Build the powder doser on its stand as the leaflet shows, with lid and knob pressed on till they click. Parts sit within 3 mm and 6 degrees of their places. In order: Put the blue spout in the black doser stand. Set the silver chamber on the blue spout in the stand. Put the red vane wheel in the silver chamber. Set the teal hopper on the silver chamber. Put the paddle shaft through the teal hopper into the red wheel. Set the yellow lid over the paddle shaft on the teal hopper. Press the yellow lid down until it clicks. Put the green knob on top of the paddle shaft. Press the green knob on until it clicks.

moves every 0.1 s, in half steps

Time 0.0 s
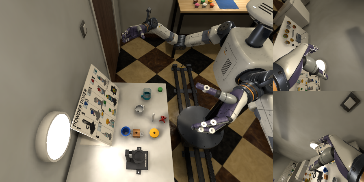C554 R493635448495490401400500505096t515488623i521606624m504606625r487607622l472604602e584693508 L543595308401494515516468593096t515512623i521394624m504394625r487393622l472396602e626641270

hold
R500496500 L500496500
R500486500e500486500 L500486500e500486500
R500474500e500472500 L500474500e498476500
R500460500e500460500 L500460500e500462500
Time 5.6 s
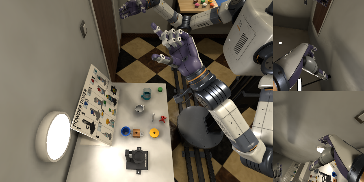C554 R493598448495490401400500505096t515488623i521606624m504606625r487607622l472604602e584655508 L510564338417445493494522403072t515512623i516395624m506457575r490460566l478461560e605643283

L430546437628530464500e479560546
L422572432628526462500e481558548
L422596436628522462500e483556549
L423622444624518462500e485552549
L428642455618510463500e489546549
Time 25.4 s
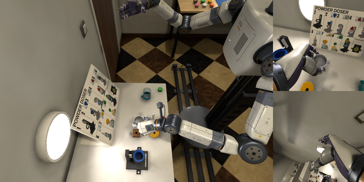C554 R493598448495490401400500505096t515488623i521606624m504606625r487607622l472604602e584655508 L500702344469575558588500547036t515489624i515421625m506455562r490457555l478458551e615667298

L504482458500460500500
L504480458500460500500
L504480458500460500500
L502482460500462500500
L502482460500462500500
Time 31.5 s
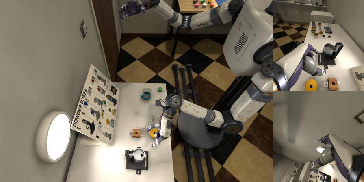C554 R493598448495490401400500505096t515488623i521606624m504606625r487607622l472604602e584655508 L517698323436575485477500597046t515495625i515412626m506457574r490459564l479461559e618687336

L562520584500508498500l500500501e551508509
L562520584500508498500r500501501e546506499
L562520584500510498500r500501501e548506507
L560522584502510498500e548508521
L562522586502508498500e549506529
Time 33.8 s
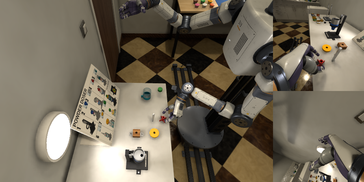C554 R493598448495490401400500505096t515488623i521606624m504606625r487607622l472604602e584655508 L541721361435576493490500599028t515483625i515425626m506457574r490460566l479461560e639690347

L492516499t500499499i500503499m500500501r499500500l501500500
Lt501493499i501506499m500500499r500500499l500500499
Lt500497500i500497500m500500501r500500501l500500501
Lt500497500i500502500m500499500r501500500l500499500
Lt499496501i499503501r500500501l500500501
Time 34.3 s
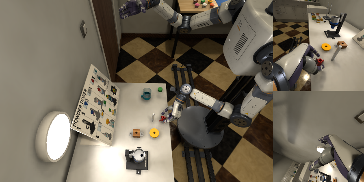C554 R493598448495490401400500505096t515488623i521606624m504606625r487607622l472604602e584655508 L540723361435576493490500600021t515479624i516429625m506457574r490460566l478461560e638690347

Lt500496500i500503500
Lt500495500i500504500m500500501
Lt500495500i500505500
Lt500496500
Lt500496500i500505500
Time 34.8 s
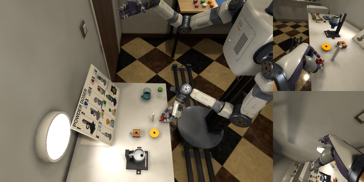C554 R493598448495490401400500505096t515488623i521606624m504606625r487607622l472604602e584655508 L540723361436576493490500600011t515472624i515435625m506456574r490460566l478461560e638690347

Lt500495500i500505500
Li501505500
Lt500495500i501505500
Lt500497499i500504499m500500499r500500499l501500499
Lt501493497i501507497m500500497r500500497l501500497
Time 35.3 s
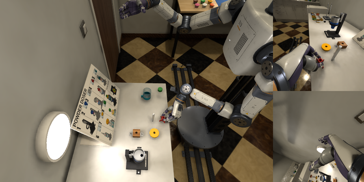C554 R493598448495490401400500505096t515488623i521606624m504606625r487607622l472604602e584655508 L540723361435576493490500600006t515469625i516439626m506456574r490460566l478461560e638690347

hold
L500496500t500490498i501508498m500500497r500500497l501500497
L500476500t500491498m500500497r500500497l501500497
L498450498500502500500m500500497r500500497e493498493
L491426485500506500500i501509497m500500497r500500497l500500498e488498479
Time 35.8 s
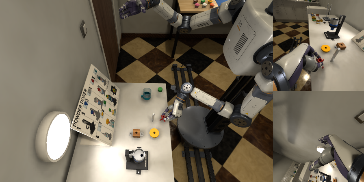C554 R493598448495490401400500505096t515488623i521606624m504606625r487607622l472604602e584655508 L540718361436576494490500600005t515468624i515440626m506456569r490460561l479461555e638690346

L479414468500512500500e481496464
L464426440500516500500m500500497r500499498l500499498e477492448
L450446417500518500500e475486431
L443460408500518500500e473482423
L441460406500518500500i501508498m500500498r499499499l500499499e472478421
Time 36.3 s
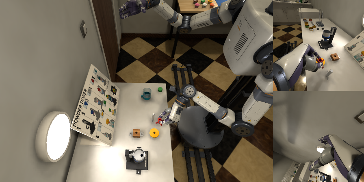C554 R493598448495490401400500505096t515488623i521606624m504606625r487607622l472604602e584655508 L529701345435576503504500600005t515468624i516440625m507456566r490459559l479460553e632688332

L443462406500518500500e475474423
L441460406500518502500e475468423
L443462408500518500500e477464427
L443462406500518500500e475460429
L443462406500518500500e477458431
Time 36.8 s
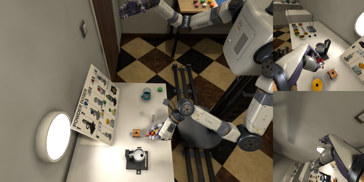C554 R493598448495490401400500505096t515488623i521606624m504606625r487607622l472604602e584655508 L514691321437576514521500598005t515468624i516440626m507456564r490459558l478459552e625679312

L443462408500518502500e474456435
L446466412500518500500e475454443
L451474421500516500500e478458454
L467500447500510500500e488476475
L484524474e501496494
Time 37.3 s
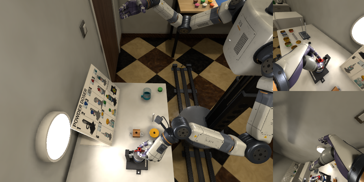C554 R493598448495490401400500505096t515488623i521606624m504606625r487607622l472604602e584655508 L501684300440576523535500594005t515468624i516440626m507456564r490459558l478459552e619668299

L497524494
L500510500500500502500
hold
hold
hold
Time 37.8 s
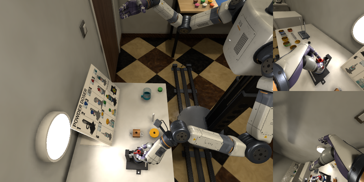C554 R493598448495490401400500505096t515488623i521606624m504606625r487607622l472604602e584655508 L500687299439576523535500594005t515468624i516440626m507456564r490459558l478459552e619669299

hold
hold
L502500500498504500500
L502500500498506500500
L502504500498506502500
L500508500
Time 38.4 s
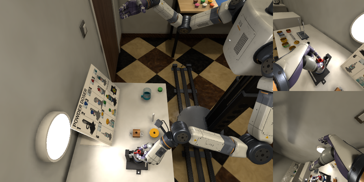C554 R493598448495490401400500505096t515488623i521606624m504606625r487607622l472604602e584655508 L501688300440576524539501592005t515468624i516440626m507456564r490459558l478459552e620668298

L500510500500502500500
L500512502
L500516500
L500518500
L500520500
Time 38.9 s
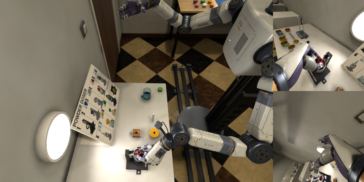C554 R493598448495490401400500505096t515488623i521606624m504606625r487607622l472604602e584655508 L501692300440576525539501592005t515468624i516440626m507456564r490459558l478459552e621669299

L500520500
L500520500
L500516500
L500510500
hold
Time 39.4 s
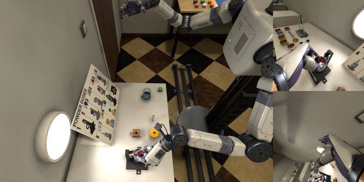C554 R493598448495490401400500505096t515488623i521606624m504606625r487607622l472604602e584655508 L500696300440576525539501592005t515468624i516440626m507456564r490459558l478459552e622671301

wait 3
Lt501492498r500499499
Lt501496499i501504499r500499500
L500498500t500501500i500499500r500501500
Lt500502500i500498500r500501500
L500494500t499504500i499496500
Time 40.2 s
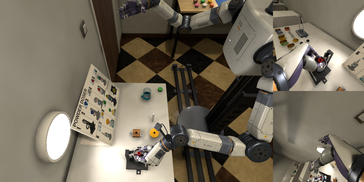C554 R493598448495490401400500505096t515488623i521606624m504606625r487607622l472604602e584655508 L501696300440576525539501592008t515470625i516439626m507456564r490459558l478459552e622671301

L502476504t500511500i499487500m500500502r500500502l500501502
L502460516t500522500i500477500m500501505l501502503
L509468549t500527500i500472499m500500504r500501506l500501505e495504506
L516490584t500519500i500481499m500500506e498520524
L518506604m500500505r500500504l500500503e498532542
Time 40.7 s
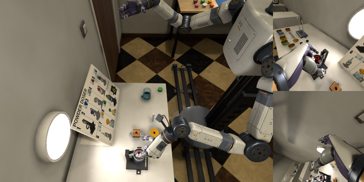C554 R493598448495490401400500505096t515488623i521606624m504606625r487607622l472604602e584655508 L503690309440576525539501592050t515497625i515409626m507456570r490460563l478461557e621672302

L519510610r500500502e497536552
L519512610m500500502r500500502l501500502e495534556
L519512610e494534558
L519512610e492532562
L519512610500502498500e492530564
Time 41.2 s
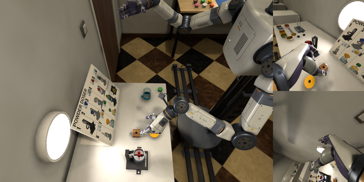C554 R493598448495490401400500505096t515488623i521606624m504606625r487607622l472604602e584655508 L508693338440576525539501592054t515500625i515407625m507457574r490460566l479461559e620681317

L519512610e492526565
L519512610e493524568
L521512613502500500500e493522570
L521512611e493518570
L519512610e484510557
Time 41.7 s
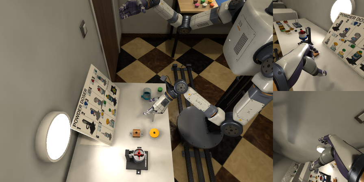C554 R493598448495490401400500505096t515488623i521606624m504606625r487607622l472604602e584655508 L514696368440576525539501592054t515500625i515407625m507456574r490460566l479461559e618687335

L519512610e465498533
L520512608500502498500e459496532
L520514606e471500551
L518518600e488504565
L517522590e496504562
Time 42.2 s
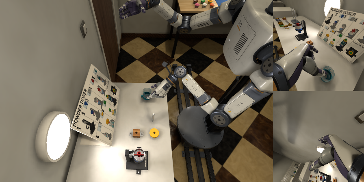C554 R493598448495490401400500505096t515488623i521606624m504606625r487607622l472604602e584655508 L519699396441576525540500592054t515500625i515407625m507456574r490460566l479461559e611687348

L510532557
L504538524
L502528504
hold
hold
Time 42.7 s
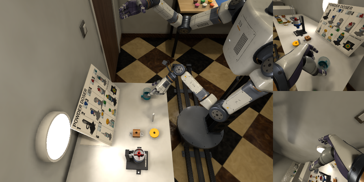C554 R493598447495490401400500505096t515488623i521606624m504606625r487607622l472604602e584655508 L520706404441576526540500592054t515500625i515407625m507456574r490460566l479461559e612688354

hold
hold
hold
hold
L492514501
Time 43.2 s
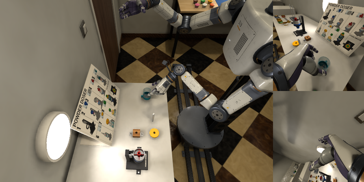C554 R493598448495490401400500505096t515488623i521606624m504606625r487607622l472604602e584655508 L520706404441576526540500592054t515500625i515407625m507456574r490460566l479461559e612688354

L485526507
L481532508
L481532508
L483532506
L487526505
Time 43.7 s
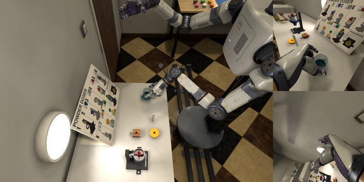C554 R493598448495490401400500505096t515488623i521606624m504606625r487607622l472604602e584655508 L516715406441577526540500592054t515500625i515407625m507456574r490460566l479461559e610688356

L492514503
hold
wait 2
Lt500497500i500505500
hold
Lt500497500i500505500
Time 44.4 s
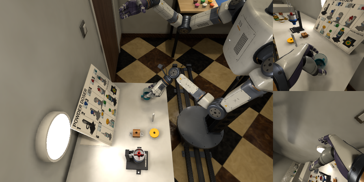C554 R493598448495490401400500505096t515488623i521606624m504606625r487607622l472604602e584655508 L515716406441576526540500592049t515498625i515411625m507456574r490460566l479461559e610687357

Lt500497500i500505500
Lt500497500i500505500
Lt500497500i500505500
Lt500497500i500505500
Lt500497500i500505500
